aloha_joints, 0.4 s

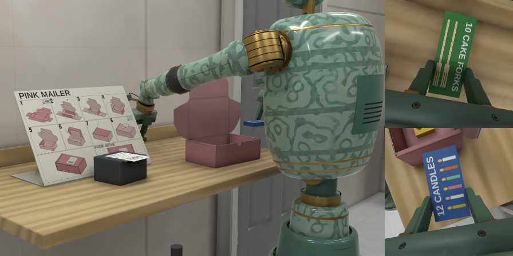R joints 61 69 -66 130 106 -77 -3, 375 -198 124, 6 45 -89, 99 -15 0, 54. L joints 80 10 -77 37 79 -73 54, 715 168 56, 39 2 -92, 5 -100 0, 48. Torso joints 313. Base. Camera -770 1388 386, 69 -71 -15, -72 -70 1
[1.388, 0.175, -1.337, 0.654, 1.374, -1.268, 0.937, 0.44, 1.071, 1.198, -1.156, 2.271, 1.856, -1.344, -0.058, 0.49, 0.313, 0.000, 0.000, 0.000]

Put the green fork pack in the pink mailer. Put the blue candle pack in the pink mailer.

[1.478, 0.242, -1.372, 0.796, 1.473, -1.394, 1.038, 0.40, 1.156, 0.874, -1.244, 2.272, 1.749, -1.480, 0.251, 0.45, 0.312, 0.000, 0.000, 0.000]
